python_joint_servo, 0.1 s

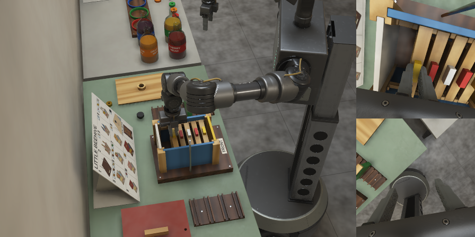R joints 131 39 -121 122 -71 24 -1, 448 -283 1089, 0 0 -100, -18 -98 0, 70. L joints 108 35 -125 104 -63 8 86, 520 294 931, 0 1 -100, -94 -33 0, 11. Torso joints 749. Base. Camera 247 1534 2382, 14 -67 -73, -99 -17 -3
right.servo_j([2.281, 0.686, -2.107, 2.133, -1.241, 0.419, -0.022])
right.gripper.move(0.070)
left.servo_j([1.883, 0.610, -2.189, 1.810, -1.100, 0.144, 1.494])
left.gripper.move(0.011)
torso.move(0.749)
base.move(0.000, 0.000, 0.000)

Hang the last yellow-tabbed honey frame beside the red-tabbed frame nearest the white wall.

right.servo_j([2.280, 0.688, -2.108, 2.136, -1.240, 0.416, -0.021])
left.servo_j([1.839, 0.615, -2.162, 1.799, -1.111, 0.114, 1.484])
left.gripper.move(0.000)
torso.move(0.750)
